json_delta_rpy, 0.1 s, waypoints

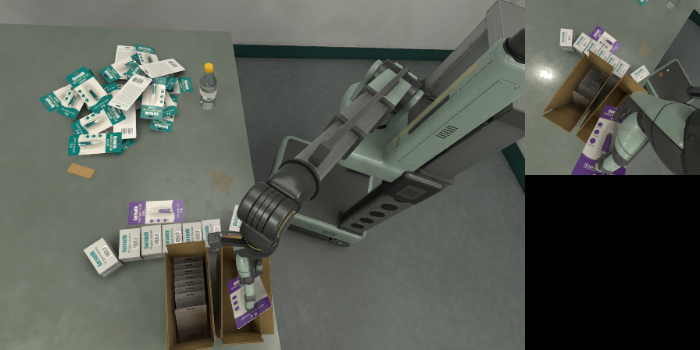R 333 740 1076, -31 73 -61, 24 -56 -79, 51, tips 17 2 125, 15 91 126, 6 44 67, -10 42 60. Camera 398 817 1731, -4 -45 -89, -95 -27 18

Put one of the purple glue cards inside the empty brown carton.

{"arm": {"position": {"x": -0.5, "y": -1.6, "z": -64.1}, "rotation": {"roll": 0.3, "pitch": -0.5, "yaw": 0.0}, "grip": 0.37, "thumb": {"thumb_x": -0.2, "thumb_y": 4.0, "thumb_z": 0.0}, "index": {"index_x": 0.4, "index_y": -4.6, "index_z": 0.1}, "middle": {"middle_x": 0.0, "middle_y": 0.0, "middle_z": 0.4}, "ring": {"ring_x": 0.0, "ring_y": -0.8, "ring_z": -0.3}}}
